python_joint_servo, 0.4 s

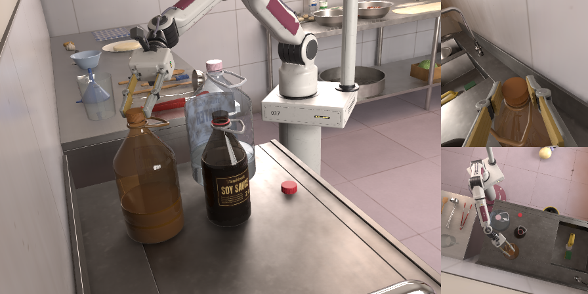R joints 19 41 70 -103 -30 -90, 847 -141 324, 88 21 -42, 23 -97 0, 42. Camera 1620 459 674, -80 -41 -44, -42 91 -8
arm.servo_j([0.328, 0.718, 1.224, -1.803, -0.516, -1.565])
arm.gripper.move(0.042)

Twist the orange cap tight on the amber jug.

arm.servo_j([0.183, 0.657, 1.368, -1.611, -0.043, -1.554])
arm.gripper.move(0.029)
